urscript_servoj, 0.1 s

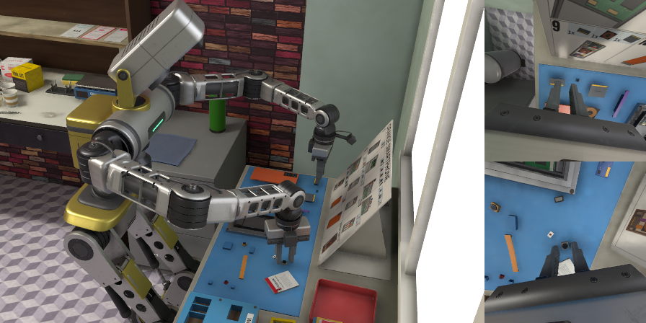R joints 92 26 -107 79 -85 74 -62, 512 -125 22, 0 1 -100, 91 42 0, 24. L joints 85 40 -89 69 87 -87 25, 551 271 55, 0 0 -100, -8 -100 0, 17. Torso joints 351. Base. Camera 658 -1200 994, -21 82 -53, 97 26 2
servoj([1.6059, 0.4514, -1.8653, 1.3818, -1.4815, 1.2967, -1.0895]) # right
rq_move(199) # right
servoj([1.4844, 0.6919, -1.5512, 1.2118, 1.5217, -1.5122, 0.4384]) # left
rq_move(215) # left
set_torso([0.351])
set_base([0.000, 0.000, 0.0000])

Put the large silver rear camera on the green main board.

servoj([1.5967, 0.4488, -1.8694, 1.3792, -1.4886, 1.2873, -1.0852]) # right
set_base([0.000, 0.000, -0.0001])
